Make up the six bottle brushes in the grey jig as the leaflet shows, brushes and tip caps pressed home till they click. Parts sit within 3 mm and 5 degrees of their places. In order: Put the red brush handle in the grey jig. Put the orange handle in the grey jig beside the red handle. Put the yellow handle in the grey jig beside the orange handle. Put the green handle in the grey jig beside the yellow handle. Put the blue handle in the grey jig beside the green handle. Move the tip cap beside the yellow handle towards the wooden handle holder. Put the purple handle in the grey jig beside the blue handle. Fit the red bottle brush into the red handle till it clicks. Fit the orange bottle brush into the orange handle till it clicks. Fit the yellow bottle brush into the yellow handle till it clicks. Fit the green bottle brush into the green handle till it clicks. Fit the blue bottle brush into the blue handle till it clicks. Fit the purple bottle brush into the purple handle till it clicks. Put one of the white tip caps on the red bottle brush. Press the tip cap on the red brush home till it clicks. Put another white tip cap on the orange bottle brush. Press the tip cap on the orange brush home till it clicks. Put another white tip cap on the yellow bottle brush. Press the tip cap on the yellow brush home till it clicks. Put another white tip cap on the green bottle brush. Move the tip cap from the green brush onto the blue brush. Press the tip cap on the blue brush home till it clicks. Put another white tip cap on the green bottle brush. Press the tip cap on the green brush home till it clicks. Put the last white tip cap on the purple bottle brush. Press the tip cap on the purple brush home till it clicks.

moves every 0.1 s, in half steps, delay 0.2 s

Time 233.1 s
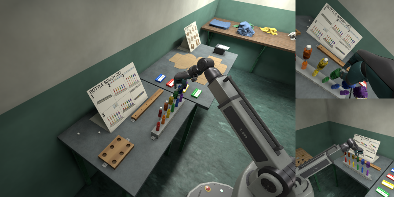C542 R556662454500600500416500555000t516542621i516564622m507533570r492529565l484531556e593622422

R503476506
R504484507
R503496506
R501508504500502500500
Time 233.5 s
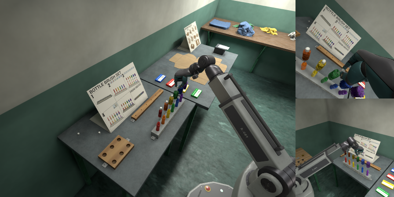C542 R557658454500600500416500555000t516541621i516564622m507533570r492529565l484531556e593618423

hold
R499504501
hold
hold
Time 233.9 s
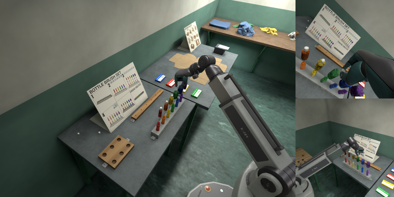C542 R557659455500600500417500556000t516541621i516564622m507533570r492529565l484531556e593619423

R496508493
R493514487
R493514493
R496510501
R497508506
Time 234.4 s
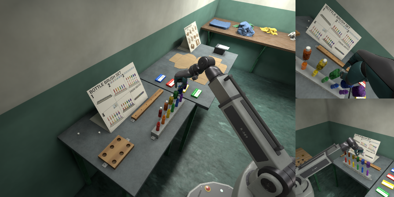C542 R556661453500600500417500556000t516541621i516564622m507533570r492529565l484531556e593621421

R497506506
hold
R499502501
hold
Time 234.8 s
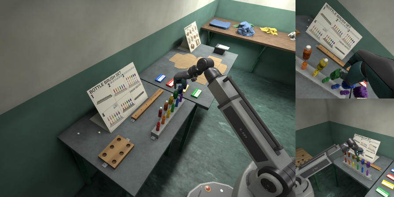C542 R556662454500600500417500556000t516542621i516564622m507533570r492529565l484531556e592622422

hold
R500498500
R501496499
hold
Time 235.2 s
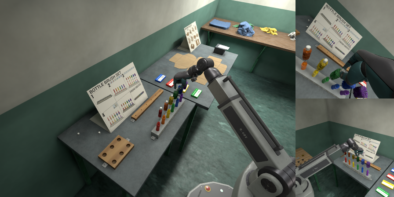C542 R556662454500600500417500556000t516542621i516564622m507533570r492529565l484531556e593622421

R499502501
R499504501
R499504501
hold
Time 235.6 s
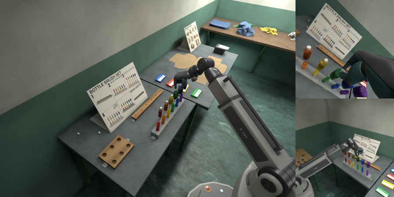C542 R556662453500600500417500556000t516541621i516564622m507533570r492529565l484531556e593622421

hold
R500488503
R500476503
R501476507
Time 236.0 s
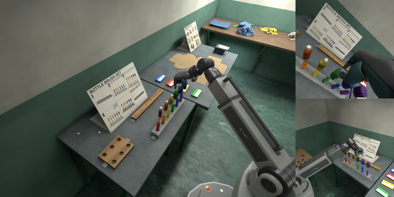C542 R556662453500600500417500556000t516541621i516564622m507533570r492529565l484531556e593621421

R503484509
R503498506
R501510504
hold
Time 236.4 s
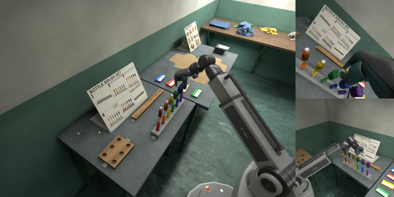C542 R557657455500600500417500556000t516541621i516564622m507533570r492529565l484531556e593618423

hold
hold
R497508491
R498516486
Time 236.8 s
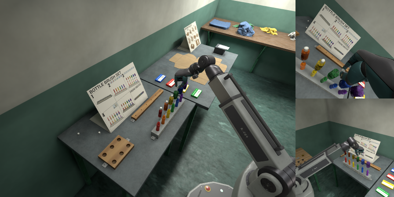C542 R557659455500600500417500556000t516541621i516564622m507533570r492529565l484531556e593619423

R497514491
R496510501
R497508506
R497506506
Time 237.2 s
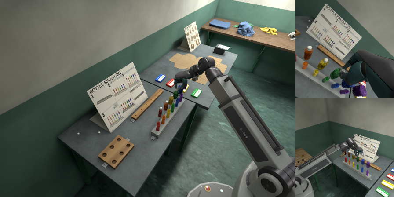C542 R557661453500600500417500556000t516541621i516564622m507533570r492529565l484531556e593622421

R498504504
R499502501
Rt502508497i501492499
Rt501505498i500496499m500500502l500500502
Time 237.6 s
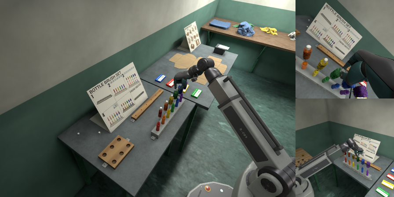C542 R556662454500600500417500556000t516542621i516564622m507533570r492529565l484531556e593622421

Rt501504499m500500504r499501501l500500504
R497500503m500501506r499501503l500500505
R497498503m500501505r499501503l500500505
Ri500497499m500501504r500500502l500500504
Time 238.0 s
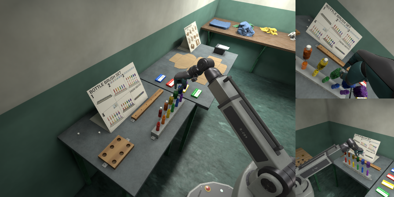C542 R556662454500600500417500556000t516541622i515564622m507532572r492529566l483531558e593622421

hold
R497502500
R497504500
R499504501
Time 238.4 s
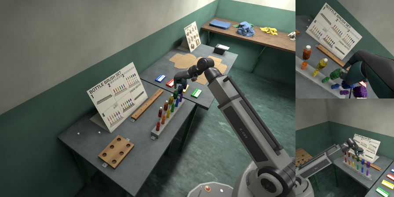C542 R556662454500600500417500556000t516541622i515564622m507534576r492530570l483531562e593622421

hold
hold
R500488503
R501476507
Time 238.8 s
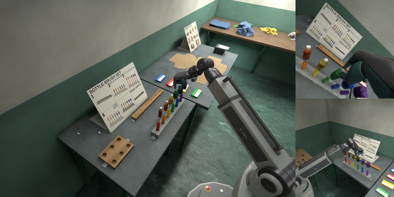C542 R556662454500600500417500556000t516541622i515564622m507534576r492530570l483531562e593622421

R501476507
R503482506
R504498504
R503510503
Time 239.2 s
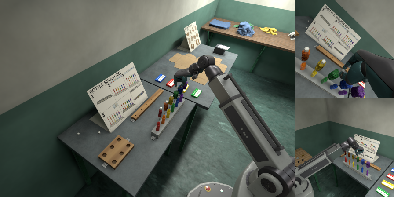C542 R556658455500600500417500556000t516541622i515564622m507534576r492530570l483531562e593618423

hold
R499504501
hold
Rt499504498i501496500m500500502r499500500l501500502
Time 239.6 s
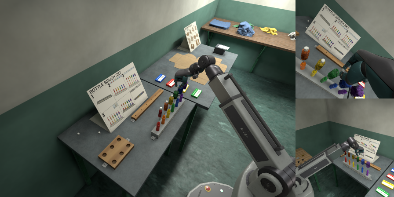C542 R557659455500600500417500556000t516541622i515564622m507534576r492530570l483531562e593619423

hold
R497508494
R496514487
R497514491
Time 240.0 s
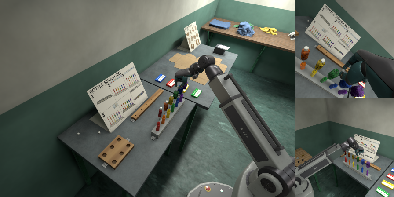C542 R557659455500600500417500556000t516541622i516565623m507534577r491530571l483531563e593620422

R496510501
R497508506
R497506506
hold
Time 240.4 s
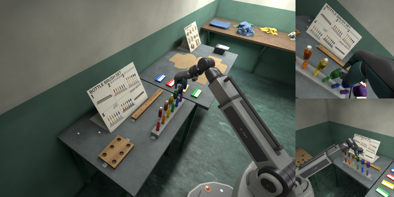C542 R556662453500600500417500556000t516541622i516564623m507534577r491530571l483531563e593622421

R499502501
hold
hold
R500498500
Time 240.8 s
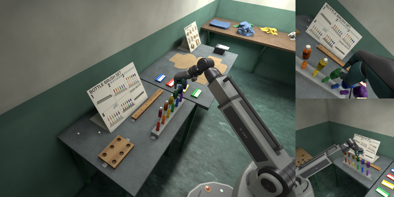C542 R556662454500600500417500556000t516541622i516564623m507534577r491530571l483531563e593622422

R500496500
hold
hold
R500502500
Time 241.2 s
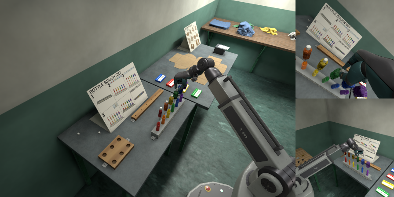C542 R557662454500600500417500556000t516541622i516564623m507534577r491530571l483531563e593622421

R500504500
R499504501
hold
hold
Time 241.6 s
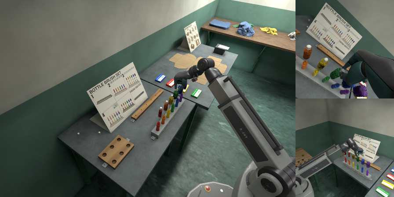C542 R557662454500600500417500556000t516541622i516564623m507534577r491530571l483531563e593622421

R499488501
R497476503
R500476506
R503484509
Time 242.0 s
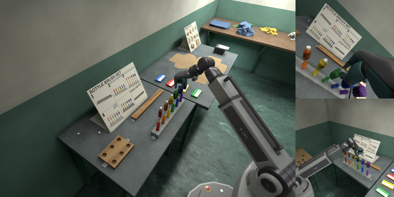C542 R556659454500600500417500556000t516541622i516564623m507534577r491530571l483531563e593620422

R501498507
R500508506
R500508503
hold
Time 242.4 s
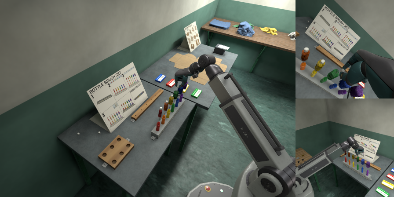C542 R557658455500600500417500556000t516541622i516564623m507534577r491530571l483531563e593619423

hold
R497510494
R495516489
R495514494t501505498i500496499r500500499
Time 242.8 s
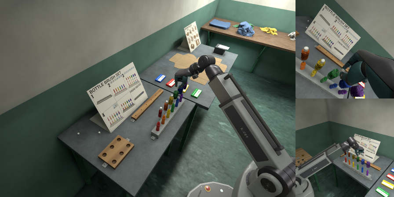C542 R557659454500600500417500556000t516541622i516564623m507534577r491530571l483531563e593620422

R494510503
R497508506
R497506506
R497504503
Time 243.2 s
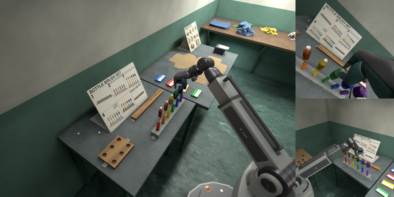C542 R556662454500600500417500556000t516541621i516564622m507534577r492530571l483531563e593622422

R499502501
hold
hold
R500498500
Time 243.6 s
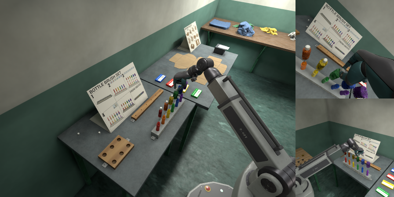C542 R556662454500600500417500556000t517541621i515564622m507534577r492530571l483531563e592622422

R501498499
Rt499504499
hold
R499502501
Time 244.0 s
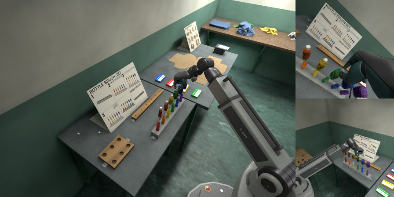C542 R556662454500600500417500556000t517541621i515564622m507534577r492530571l483531563e593622422

R499504501
hold
hold
hold
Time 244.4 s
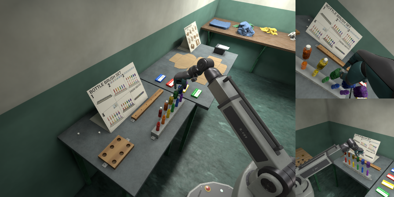C542 R556663454500600500417500556000t516541622i516564622m507534577r492530571l483531563e593622422

hold
R499502501
R499504501
R500504500
R500504500
R499506501
R499506501
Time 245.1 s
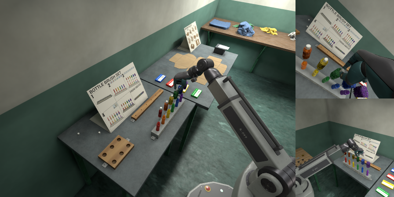C542 R556663454500600500417500556000t516541622i516564622m507534577r492530571l483531563e593623421

hold
hold
hold
Rt500502499i500498500
R499500501t500499500i500501500m500499500r500500501l500500501
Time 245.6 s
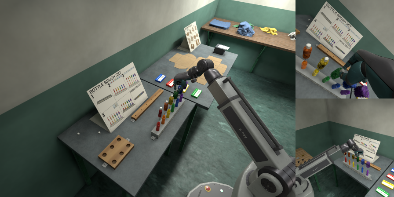C542 R556664454500600500417500556000t516541622i516564622m507534577r492530571l483531563e593624421

Rm500501500r500499500l500500501
Rt500499500m500501500r500500499l501500500
Rt500499500i500501500m500501500r500500499l500500499
Rt500499500i500502500m500499500
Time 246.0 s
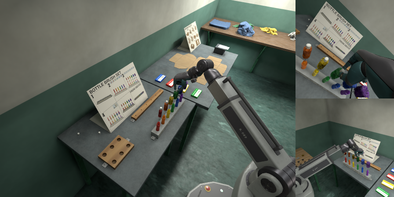C542 R556664454500600500417500556000t516539622i516565622m507534577r492529571l482531563e593624421

Rt500495500i500505500m500499501l500500501
Rt500491500i500507500m500501503r500501503l500501502
Rt499489500m500501503l500501504
Rm500502504r500500504l500502504
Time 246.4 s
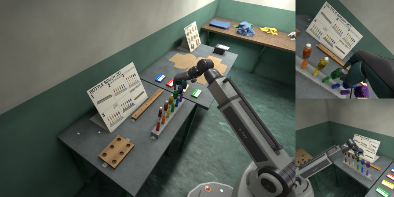C542 R556664454500600500417500556002t516535622i516569622m507534578r492530571l482531563e593624421

R499490501i499501501r500501503l500501502
R499476501499500499500t500498500i500499501m500501503r500501503l500501502
R497472503i500498500m499501503r500501503l500500504
R494480508i500497500
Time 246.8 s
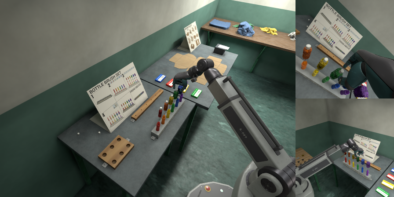C542 R556661454500600500417500556012t515527622i515573623m507536582r492531576l482532567e593621422

R494490508i500497500m500500503
hold
hold
Rm500500501
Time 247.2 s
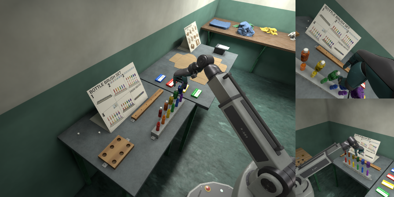C542 R556658455500600499417501556011t515527622i515569623m507536586r492531578l482532570e592619423

hold
Rt500505500i502497500
Ri502495499
Rt500505500
Rt500506500i501496500
Rt501506500i501498500
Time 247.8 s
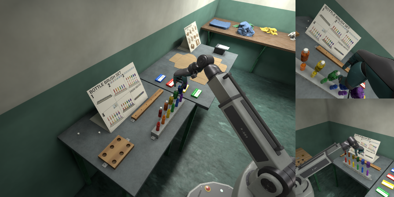C542 R556658455500600499417501556004t515531622i517564622m506536587r492531578l482532570e592619423

Rt501506500i501498500
Rt501506499i501497500
Rt501506499
Ri501497500
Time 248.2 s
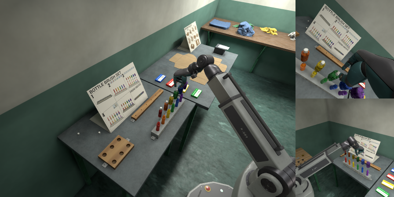C542 R556658455500600499417501556000t516538622i518562622m506536587r492531578l482532570e592619423

Rt500502500i501496499
Rt500501500i501495499
Ri501496499
hold
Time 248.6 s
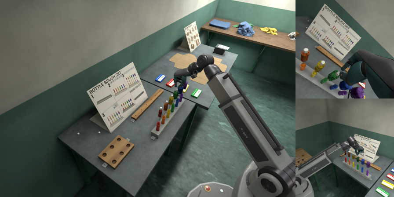C542 R556658455500600499417501556000t517540622i520557621m506536587r492531578l482532570e592619423

Ri501498500
R500502500
R500514500
R501534501
R501538501
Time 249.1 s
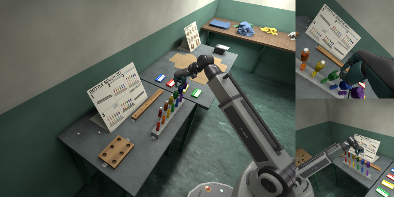C542 R556659455500600500417501556000t517540622i521554621m506536587r492531578l482532570e592620423

R499520501t500502499i500501500
R499516501t500505498i500501500
Rt500507498
Rt500508498
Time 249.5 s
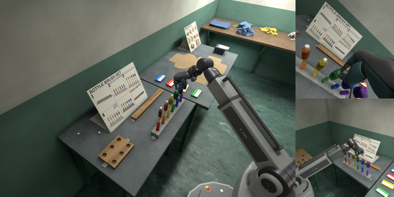C542 R556663455500600500417500556000t516539622i521553621m506536587r492531578l482532570e592623423

Rt500507498
Rt500507498
hold
R500518503
R500522503
hold
R499522501
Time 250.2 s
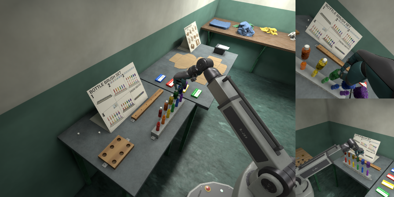C542 R556663455500600500417500556000t516540622i521554620m506537587r492531578l482532570e592623423

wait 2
R501526501
R501530501
Rt500505498
hold
Rt501506498
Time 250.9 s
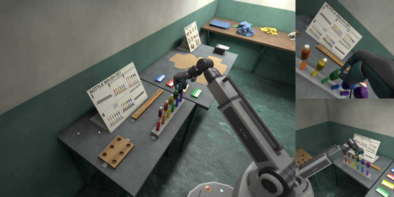C542 R556663455499600500417499556000t515539622i521553620m506537587r492531578l482532570e592623423

hold
Ri500503501
R501524501t501506499i500502501
R501506501t501502499i500501500
R500488503t501500500
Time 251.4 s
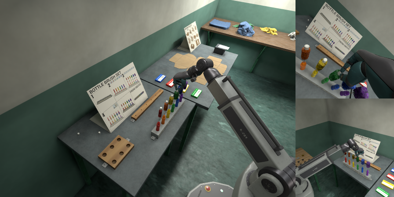C542 R556663455499600500417500556000t513536623i521550619m506536587r492531578l482532570e592623423

R499484501t500499500
R500486497t500497500i500503501
R500494497t500493500i498513503
R499500499t501492500i498516504
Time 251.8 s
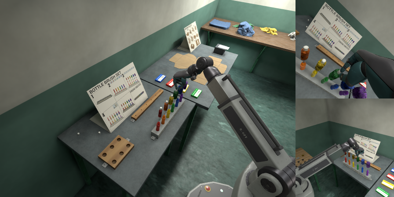C542 R556661455500600499417501556000t514536623i521551619m506536587r492531578l482532570e592621423

R497504497i496514503
R499506496
R499510499t500499499i497503500
R499514501i498500500
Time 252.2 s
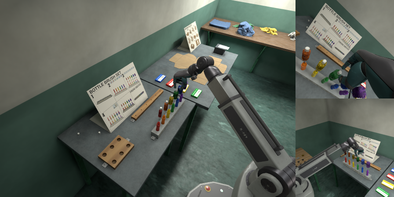C542 R556661454500600499417501556008t515529623i518567623m506536587r492531578l482532570e592621422

R499514501i499499500
R499512501i499498500
hold
hold
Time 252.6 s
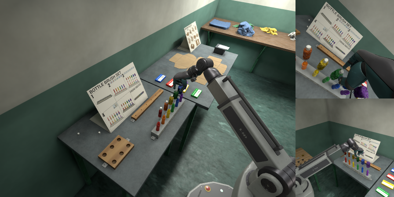C542 R556663454500600499417501556009t515528622i515568623m506536587r492531578l482532570e592623422

hold
R500502500t500503500i500496499
R499502499t500504500i501494499
Ri500496499
Rt500504500i500501500
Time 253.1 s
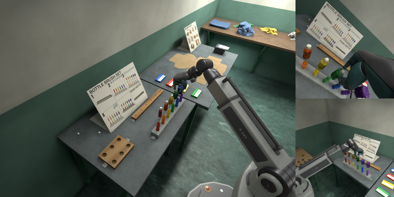C542 R556664453500600499417501556005t515530622i516564622m506536587r492531578l482532570e592623421

hold
Rt500503501i499503501
Rt500504500i499507501
Rt500504500
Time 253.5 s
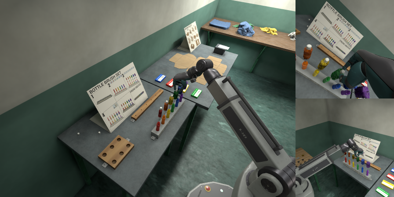C542 R556664453500600499417501556002t515534622i515565622m506536587r492531578l482532570e592623421

Rt500505500i500504500
Rt500504500
Rt500504500
Rt500504500i500501500
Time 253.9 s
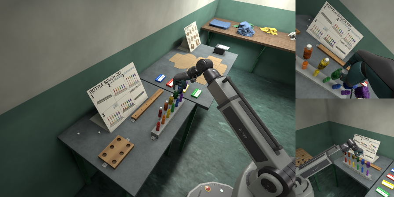C542 R556664453500600499417501556000t515538622i515570623m506536587r492531578l482532570e592623421

Rt500504500i500502500
Rt500504499
Rt500505498i500497500m500499498r500500498l501500499
Rt500502499i500501500m500499499r499500500l500500501
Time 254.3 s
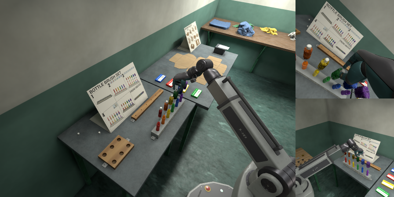C542 R556664453500600499417501556000t515540623i515571623m506537587r492531578l482532570e592623421

Rt500503499i500497500
Rt499503500i500496500
Ri500497500
Ri500496500r500500499
